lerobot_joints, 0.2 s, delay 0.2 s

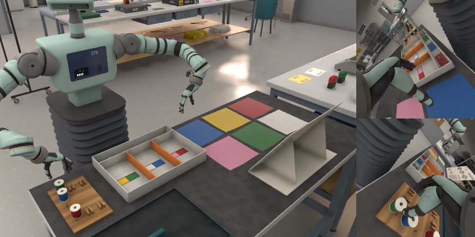R joints 16 70 -27 106 124 -79 -48, 355 -304 97, 0 0 -100, 1 100 0, 54, tips 13 6 104, 18 73 106, 4 72 105. L joints 16 77 -17 107 131 -80 -37, 381 336 176, 0 0 -100, -22 98 0, 81, tips 13 10 103, 18 -89 104, 3 -89 105. Torso joints 315. Base. Camera 1342 -539 856, -66 56 -50, 65 76 0
{"right_j1.pos": 15.8, "right_j2.pos": 69.5, "right_j3.pos": -26.8, "right_j4.pos": 105.8, "right_j5.pos": 124.1, "right_j6.pos": -78.5, "right_j7.pos": -48.3, "right_grip.pos": 67, "right_thumb_x.pos": 12.6, "right_thumb_y.pos": 5.6, "right_thumb_z.pos": 104.4, "right_index_x.pos": 18.2, "right_index_y.pos": 72.5, "right_index_z.pos": 105.7, "right_middle_x.pos": 3.8, "right_middle_y.pos": 72.4, "right_middle_z.pos": 105.1, "left_j1.pos": 15.7, "left_j2.pos": 77.3, "left_j3.pos": -17.0, "left_j4.pos": 106.8, "left_j5.pos": 130.9, "left_j6.pos": -79.5, "left_j7.pos": -36.8, "left_grip.pos": 100, "left_thumb_x.pos": 12.7, "left_thumb_y.pos": 10.3, "left_thumb_z.pos": 103.3, "left_index_x.pos": 17.8, "left_index_y.pos": -89.0, "left_index_z.pos": 104.3, "left_middle_x.pos": 3.4, "left_middle_y.pos": -89.5, "left_middle_z.pos": 105.3, "t1.pos": 314.9, "forward.pos": 0.0, "left.pos": 0.0, "turn_left.pos": 0.0}

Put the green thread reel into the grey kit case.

{"right_j1.pos": 13.5, "right_j2.pos": 65.6, "right_j3.pos": -27.9, "right_j4.pos": 100.2, "right_j5.pos": 121.3, "right_j6.pos": -77.6, "right_j7.pos": -54.3, "right_grip.pos": 68, "right_thumb_x.pos": 12.6, "right_thumb_y.pos": 5.4, "right_thumb_z.pos": 104.3, "right_index_x.pos": 18.2, "right_index_y.pos": 72.7, "right_index_z.pos": 105.7, "right_middle_x.pos": 3.8, "right_middle_y.pos": 72.6, "right_middle_z.pos": 105.1, "left_j1.pos": 15.8, "left_j2.pos": 77.3, "left_j3.pos": -17.0, "left_j4.pos": 106.8, "left_j5.pos": 130.9, "left_j6.pos": -79.5, "left_j7.pos": -36.8, "left_grip.pos": 100, "left_thumb_x.pos": 12.8, "left_thumb_y.pos": 10.3, "left_thumb_z.pos": 103.3, "left_index_x.pos": 17.8, "left_index_y.pos": -89.0, "left_index_z.pos": 104.3, "left_middle_x.pos": 3.5, "left_middle_y.pos": -89.5, "left_middle_z.pos": 105.3, "t1.pos": 314.9, "forward.pos": 0.0, "left.pos": -0.1, "turn_left.pos": 0.0}
